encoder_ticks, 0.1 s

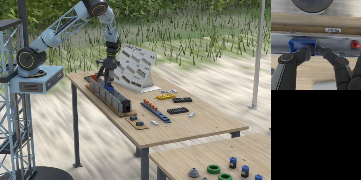R joints 6 48 61 121 -49 54 -36, 434 339 101, -14 -9 -99, -52 86 0, 0, tips 0 -14 176, 30 123 158, 0 7 176, -30 125 157. Torso joints 502. Base. Camera 1034 -2410 925, -14 94 -30, 99 15 0
2114,2595,2738,3423,1490,2664,1643,0,0,-14,176,30,123,158,0,7,176,-30,125,157,502,0,0,2048

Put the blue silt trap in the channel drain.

2110,2589,2733,3431,1476,2650,1653,0,0,-5,173,30,126,156,0,-8,168,-30,127,155,502,0,0,2048
